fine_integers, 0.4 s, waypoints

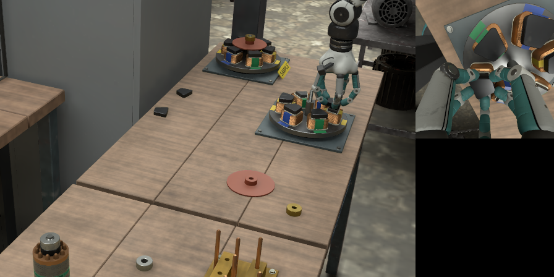R 384 -57 955, -3 0 -100, 30 -95 0, 38, tips 0 -29 145, 24 -8 144, 14 21 144, -16 22 145, -26 -9 145. Base. Camera 219 1644 1707, 26 -84 -47, -94 -32 6
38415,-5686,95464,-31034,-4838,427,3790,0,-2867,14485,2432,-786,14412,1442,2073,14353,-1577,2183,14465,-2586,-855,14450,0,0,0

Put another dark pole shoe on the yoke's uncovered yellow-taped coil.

38301,-5718,94173,-30965,-5001,313,2313,0,-1956,14100,1414,-423,13933,956,1301,13973,-1100,817,13852,-1186,-355,13750,3,2,0
